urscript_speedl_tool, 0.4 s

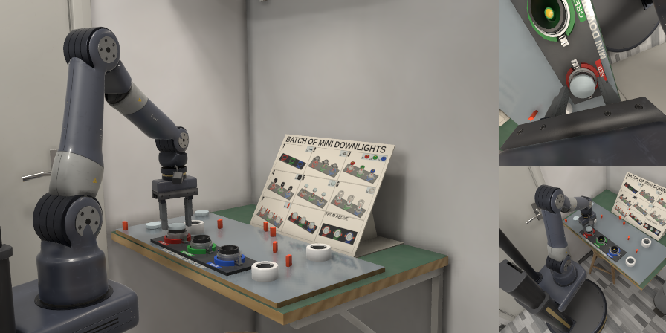R -205 388 1505, 0 100 0, -86 0 -51, 57. Base. Camera 453, 0 16 99, 100 3 0

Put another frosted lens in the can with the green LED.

speedl(in_tool([-0.095, -0.001, -0.062, 0.00, 0.00, -0.47]), a=5)
rq_move(112)
set_base([0.000, 0.000, 0.000])
